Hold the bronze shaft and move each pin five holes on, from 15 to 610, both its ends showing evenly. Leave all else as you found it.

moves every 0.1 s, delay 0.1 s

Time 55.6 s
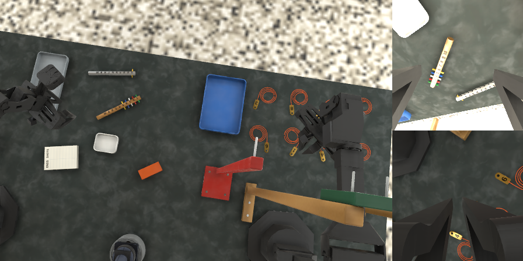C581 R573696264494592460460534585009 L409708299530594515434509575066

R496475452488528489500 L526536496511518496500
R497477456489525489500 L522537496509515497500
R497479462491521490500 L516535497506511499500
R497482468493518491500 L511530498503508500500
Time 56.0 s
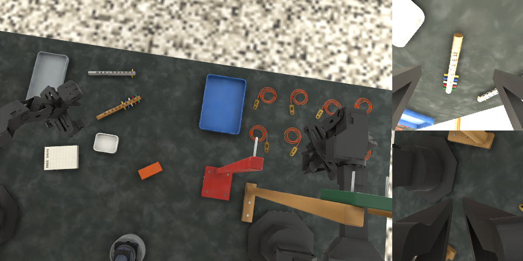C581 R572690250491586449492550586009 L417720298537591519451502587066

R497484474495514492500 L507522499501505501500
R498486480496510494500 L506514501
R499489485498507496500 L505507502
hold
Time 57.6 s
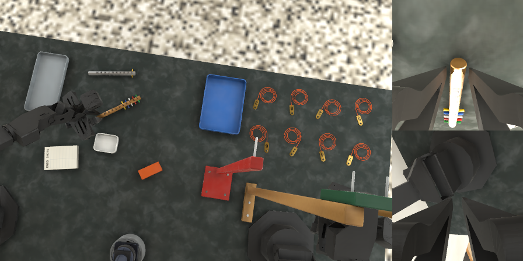C581 R570676217506594465547528584009 L422739300537591519457498590020

hold
L502502500500501500500
hold
hold
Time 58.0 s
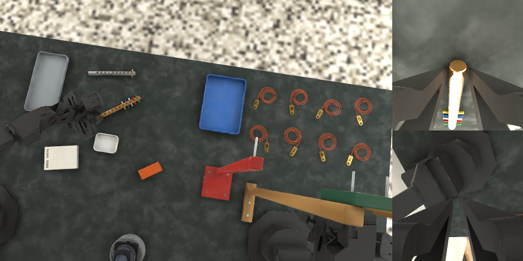C581 R568676214507595470548523585009 L422739300537591519457498590020

L502503500
L502503500500501500480
hold
L503503499500500500500
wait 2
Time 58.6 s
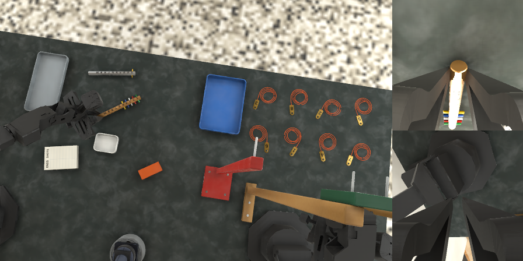C581 R568676214507595470548523585009 L422739300537591519458498591013

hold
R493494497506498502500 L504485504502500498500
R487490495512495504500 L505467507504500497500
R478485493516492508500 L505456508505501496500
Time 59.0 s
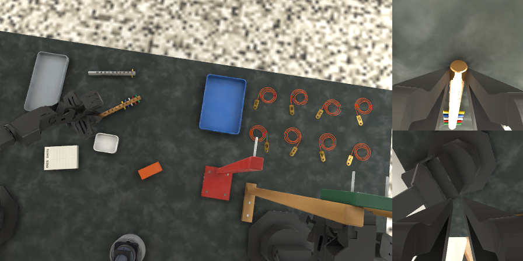C581 R568676214507595471547523585009 L422739300537591519458498591013

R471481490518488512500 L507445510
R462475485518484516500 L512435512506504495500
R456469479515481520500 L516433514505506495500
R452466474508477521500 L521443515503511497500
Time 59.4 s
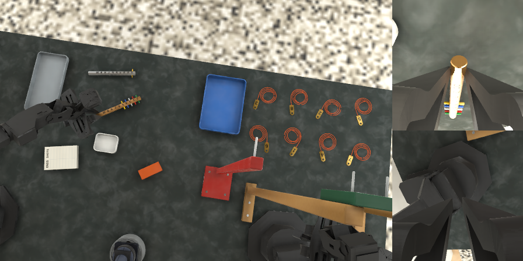C581 R560671212500599486537513592009 L422733300537591519459498591014

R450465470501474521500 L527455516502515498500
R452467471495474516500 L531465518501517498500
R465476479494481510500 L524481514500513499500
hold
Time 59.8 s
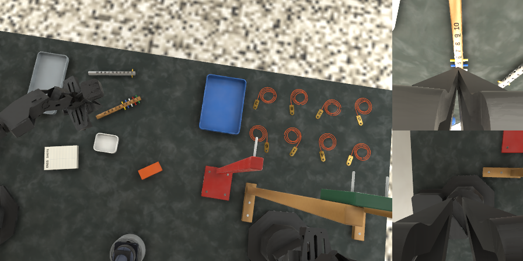C581 R545662204482598489511513598009 L429720304540590514473497596000

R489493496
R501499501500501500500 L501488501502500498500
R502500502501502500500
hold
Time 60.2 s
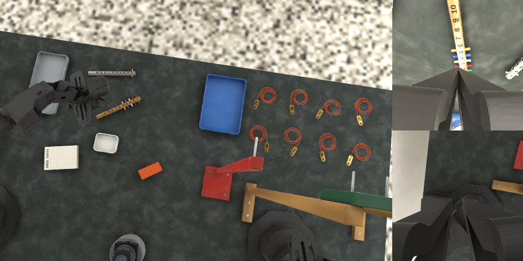C581 R541659201480597483502517598009 L432719306540591511479498598000

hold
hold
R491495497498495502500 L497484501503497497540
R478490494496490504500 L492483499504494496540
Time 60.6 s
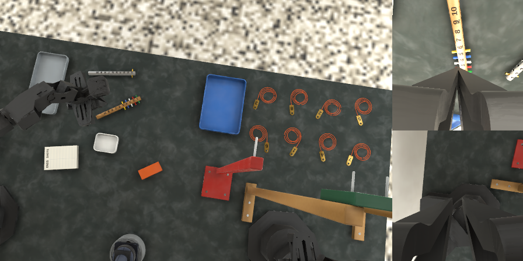C581 R541659201480597484503517599009 L432720305540591511479498598000

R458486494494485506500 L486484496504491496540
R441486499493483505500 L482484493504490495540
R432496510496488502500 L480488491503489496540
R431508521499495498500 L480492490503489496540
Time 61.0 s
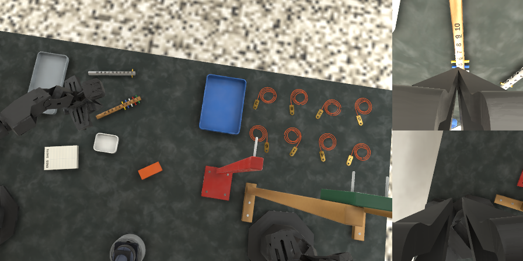C581 R530656201478595476488522597009 L427722303539591514471498596000

R436518529504502495500 L480494490502490496540
R444523533506505494500 L481494491503491496535
R455521530507505495500 L485493494503492496500
R467517524506504496500 L490491497503494496500
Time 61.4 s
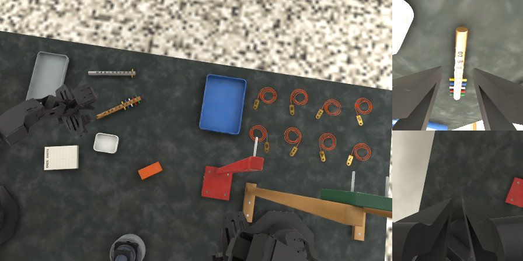C581 R511662209484596478490521597009 L421726299538591517461499592033

R479509515505503498500
R488503508 L498485502
hold
hold
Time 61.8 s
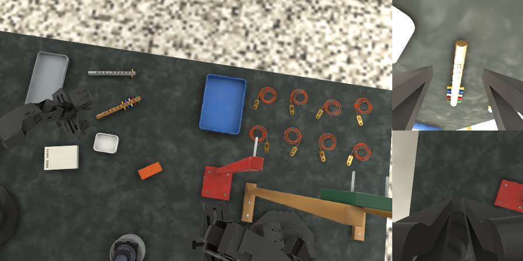C581 R505666214487598482494517598009 L419728298538591518458499591045

R488502508503501501500 L505489504503500497500
R479509515505503500500 L509497506502500498500
R470520527509505497500 L511505508502501498500
R464530537513506494500 L513512509502501499485
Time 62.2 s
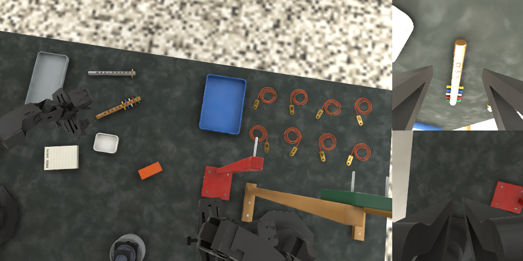C581 R502668217488598485496514599009 L419728299538590519458499591045

R463536545516506491500 L512515509
R464538550518505490500 L511515508502501499500
R469538551519503490500 L509515505
R474536550519501490500 L507515503501501499490
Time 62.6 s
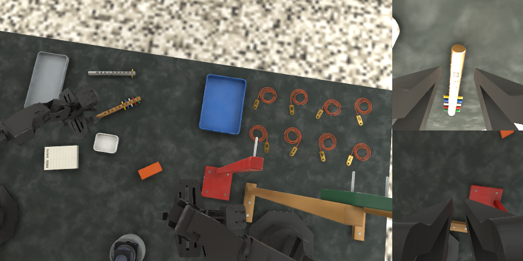C581 R492680230499600502503498600009 L421734300538591519458499591030

R482528541517500491500 L505511501501501499500
R488520530513499493500 L503507500
R493510518509499497500 L502503500
hold
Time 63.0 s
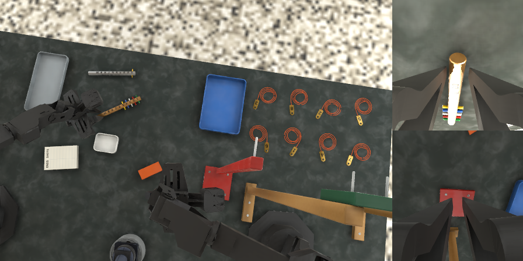C581 R487690242510598517502482598009 L422738301538591519459498591020

hold
hold
R498498501 L501500499
L500500499500500500480
hold
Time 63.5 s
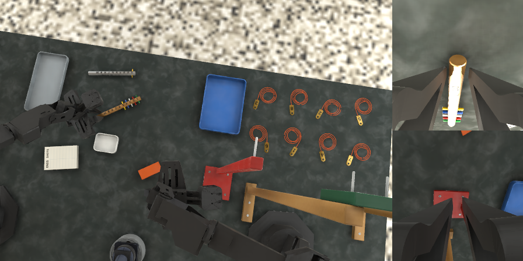C581 R486691244510597520502480598009 L422739301538591519459498591020

L501500499
hold
hold
hold
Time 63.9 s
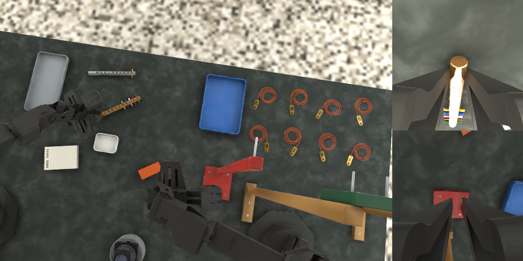C581 R486691244510597520502480598009 L422739301538591519459498591013

L501501499500500500510
L501503499500500500505
L501503499
L501503499501500499479
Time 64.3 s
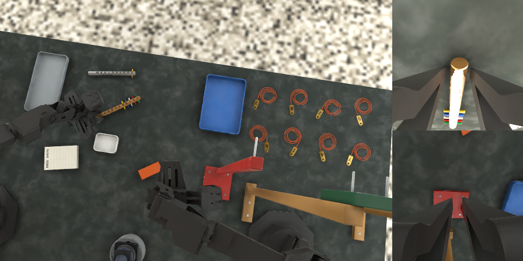C581 R486691244510597520502480598009 L422739300538591519459498591020

hold
hold
L500503498500500500500
hold
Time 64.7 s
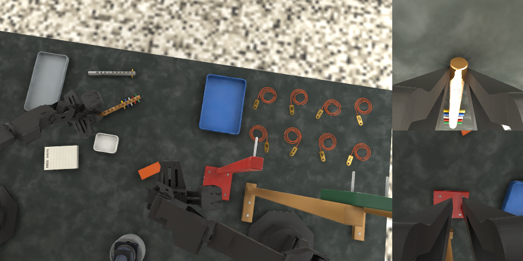C581 R486691244510597520502480598009 L422739301538590519459498591013

hold
R496504507503499499500 L502484503502500498500
R494511514506498496500 L504467507504500496500
R495520527511496492500 L504457508505500495500
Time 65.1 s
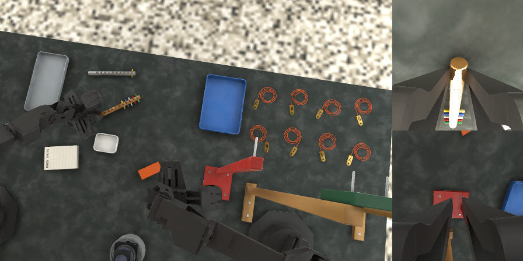C581 R486691244510597521502479598009 L422739301539590519459498591013

R497526538516494488500 L506449509
R500529548520491484500 L509441510506501494500
R502529554522488480500 L512439509505502495500
R504524555523485477500 L516445509504505497500
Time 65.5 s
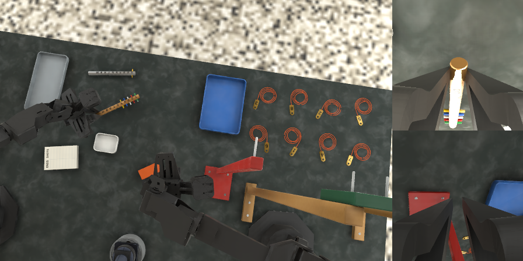C581 R486699254520592534494466594009 L422734301539590519460498591013

R505519554523483475500 L520453511502509498500
R505514552522481474500 L527457514502513498500
R502510549522479473500 L532463518502517498500
R500507545521478472500 L535473520502519499500
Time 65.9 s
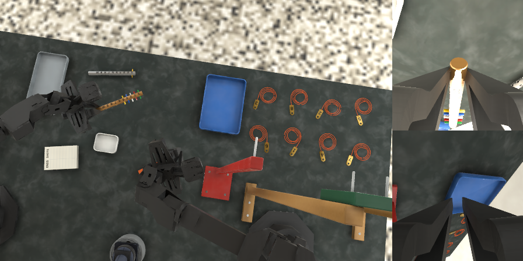C581 R487706271534573559468450580009 L426723303540590516467498594013

R496504541520477471500 L537479521502521499500
R493501536518476470500 L536480521502521499500
R489500532517476470500 L534481519502520499500
R485500527516475470500 L529479516501517499500
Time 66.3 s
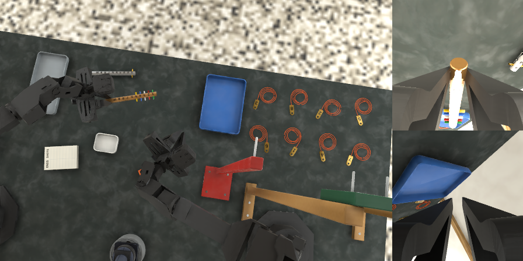C581 R486708283536548580435451558009 L437719308541591507489497599013

R481501523516475470500 L524479513501514499500
R479502518514476471500 L519479510501510498500
R478503513513477473500 L514479507502507497500
R478503509511480477500 L509477504503504497500
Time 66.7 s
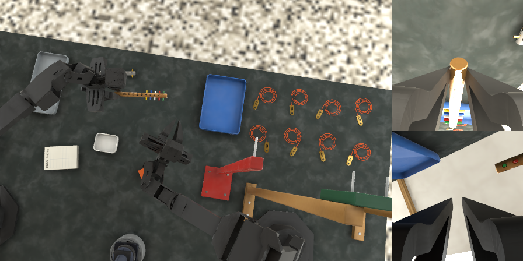C581 R482709291524523594410469531009 L444716312540592500506497600013

R480504507509483481500 L505474502504502496500
R484503505507487485500 L504476501
R489502503505491489500
R493500502503494493500
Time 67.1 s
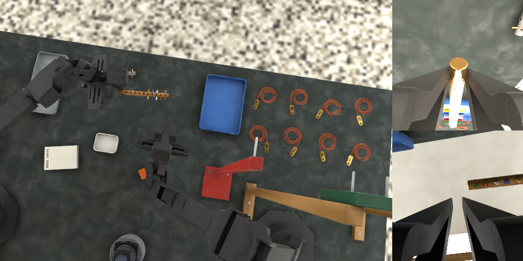C581 R475711293509510599401489510009 L445714313541591499509497600013

hold
hold
hold
R498489506501498501500
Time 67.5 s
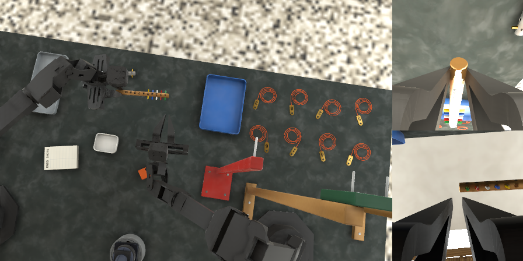C581 R473712294505507600400495505009 L445714313541591499509497600013

R496483511501497503500
R494486518501496502500
R493489522500496501500
R492489523
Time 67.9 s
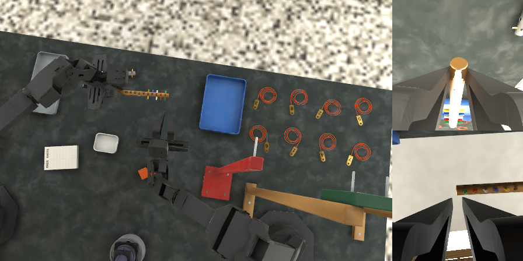C581 R473712296502508600400495502009 L445714313541591499509497600013

R493491521501498500500
R494492518
R495492514
R496493511501500501500
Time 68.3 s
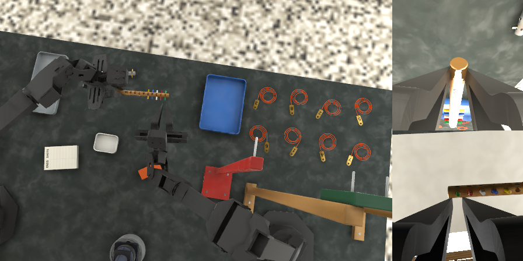C581 R471711302500509600400496501009 L445714313541591499509497600013

R497493508
R497493506
hold
hold
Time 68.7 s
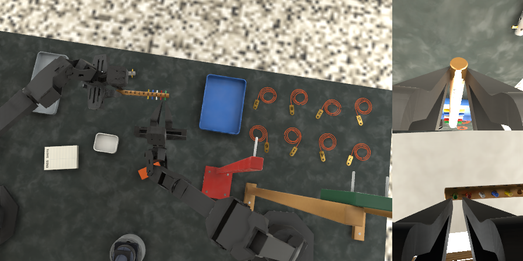C581 R471711304500509600400496501009 L445714313541591499509497600013

hold
R499494505
R499495507
R499496508
R498495509
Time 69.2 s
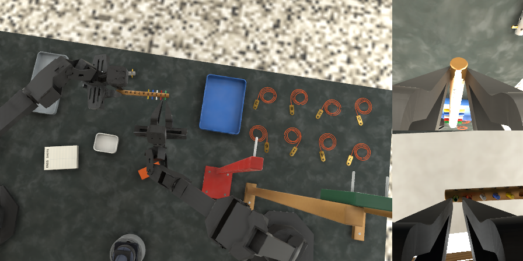C581 R471712305501509600400496501009 L445714313541591499509497600013

R498495508
R497494508
hold
R497493505502500502497
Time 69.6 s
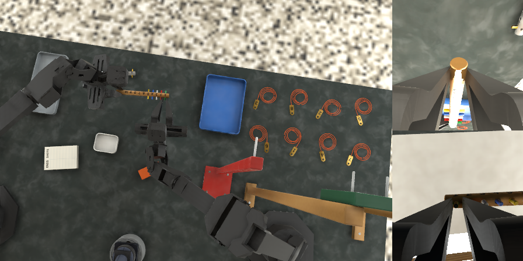C581 R471713306501509600400497501009 L445714313541591499509496599013

R498492504
hold
hold
R497491502502499501497
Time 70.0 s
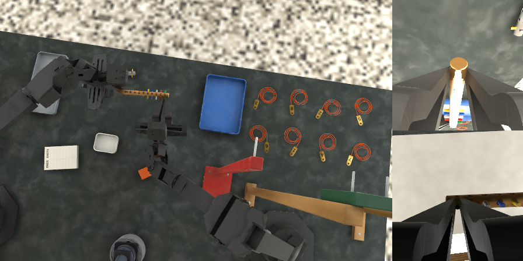C581 R471713307501509600400496501004 L445714313540591500509496600013

hold
hold
R498487501502500503509
R499483499
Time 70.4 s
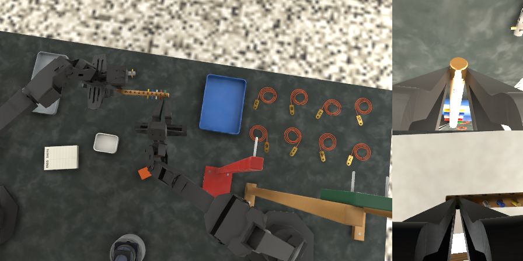C581 R471713307501509600400496501003 L445714313540591500509496600013

R499482498
R499482496
R498482493
R497481490503500503500
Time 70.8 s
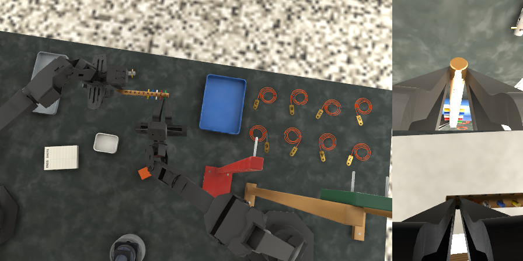C581 R471713307501510600400496501004 L445714313540591500509496599013

R497480488503500504509
R497479486
R497479485
R497478484
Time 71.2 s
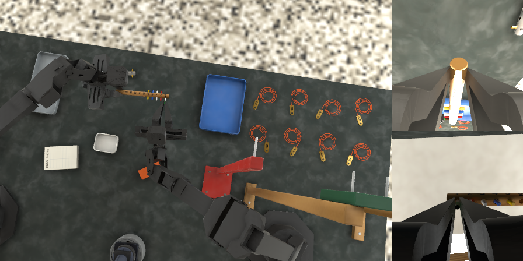C581 R471714304501510600400497502004 L445714313540591500510496599013

R496476484
R495475485503499503500
R494471488503499504500
R493469492
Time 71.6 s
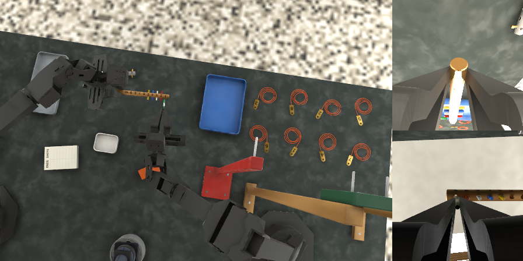C581 R470714299501510600400497501004 L445714313540591500510496599013

R494474495503500504500
R494481497502500503500
R495483499
hold
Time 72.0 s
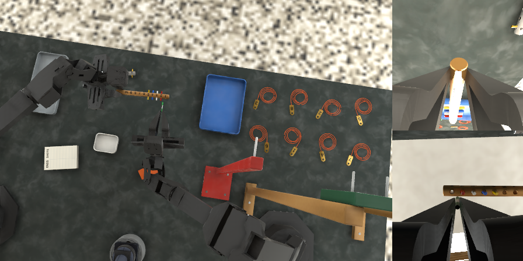C581 R469713297501510600400497501004 L445714313540591500510496599013

hold
R492488500
R488491500502501504500
R480493499502501505500
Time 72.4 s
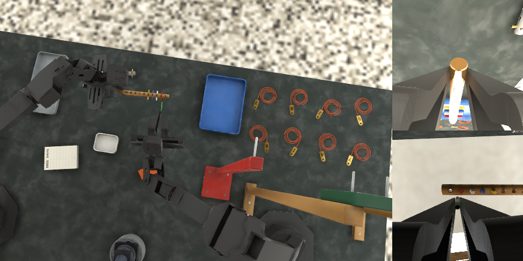C581 R469712298501510600400496501004 L445714313540591500510496599013

R473495498501501505500
R470494498501500505500
R470493498501500505500
R474493498
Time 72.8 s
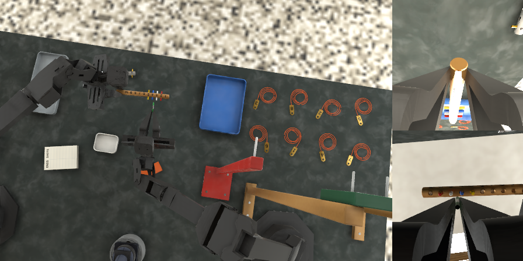C581 R462713297501510600400492502004 L445714313540591500510496599013

R479492499
R485492503
R490492508
R494493510
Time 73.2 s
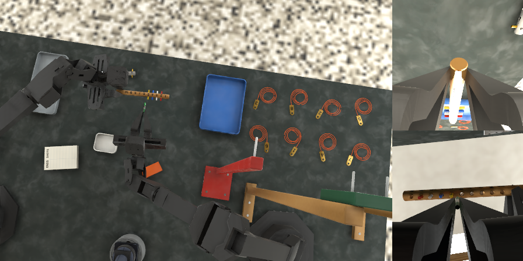C581 R456713297501510600400491502004 L445714313540591500510496599013

R496493510
R497492509
R498492508
R498492507
